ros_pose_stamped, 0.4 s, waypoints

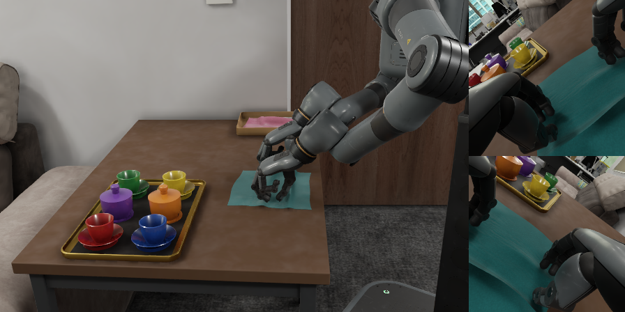R 349 223 18, 0 11 -99, 84 53 6, 29, tips 17 24 124, 26 69 124, 6 70 125, -13 40 67. L 275 353 16, 9 -3 -100, -91 -42 -7, 12, tips 17 -35 121, 25 -63 123, 6 -63 122, -13 -40 64. Base. Camera -338 1290 584, 57 -73 -38, -80 -60 -4
right_pose: {position: {x: 0.3489, y: 0.2228, z: 0.0181}, orientation: {x: -0.481, y: -0.875, z: -0.051, w: 0.027}}
right_gripper: {position: 0.0293}
right_thumb: {thumb_x: 0.0166, thumb_y: 0.0238, thumb_z: 0.1237}
right_index: {index_x: 0.0256, index_y: 0.0693, index_z: 0.1245}
right_middle: {middle_x: 0.0056, middle_y: 0.0699, middle_z: 0.1250}
right_ring: {ring_x: -0.0131, ring_y: 0.0398, ring_z: 0.0669}
left_pose: {position: {x: 0.2749, y: 0.3529, z: 0.0160}, orientation: {x: -0.840, y: 0.541, z: -0.046, w: 0.011}}
left_gripper: {position: 0.0118}
left_thumb: {thumb_x: 0.0174, thumb_y: -0.0346, thumb_z: 0.1213}
left_index: {index_x: 0.0250, index_y: -0.0630, index_z: 0.1230}
left_middle: {middle_x: 0.0056, middle_y: -0.0629, middle_z: 0.1222}
left_ring: {ring_x: -0.0132, ring_y: -0.0404, ring_z: 0.0642}
base: {forward: 0.0000, left: 0.0000, turn_left: 0.000}

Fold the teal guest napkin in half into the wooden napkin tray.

right_pose: {position: {x: 0.3501, y: 0.2226, z: 0.0136}, orientation: {x: -0.481, y: -0.875, z: -0.052, w: 0.025}}
right_gripper: {position: 0.0271}
right_thumb: {thumb_x: 0.0168, thumb_y: 0.0264, thumb_z: 0.1226}
right_index: {index_x: 0.0251, index_y: 0.0696, index_z: 0.1245}
right_middle: {middle_x: 0.0056, middle_y: 0.0697, middle_z: 0.1250}
right_ring: {ring_x: -0.0132, ring_y: 0.0398, ring_z: 0.0670}
left_pose: {position: {x: 0.2764, y: 0.3541, z: 0.0143}, orientation: {x: -0.840, y: 0.540, z: -0.047, w: 0.012}}
left_gripper: {position: 0.0330}
left_thumb: {thumb_x: 0.0163, thumb_y: -0.0190, thumb_z: 0.1245}
left_index: {index_x: 0.0252, index_y: -0.0690, index_z: 0.1245}
left_middle: {middle_x: 0.0056, middle_y: -0.0691, middle_z: 0.1243}
left_ring: {ring_x: -0.0132, ring_y: -0.0405, ring_z: 0.0663}
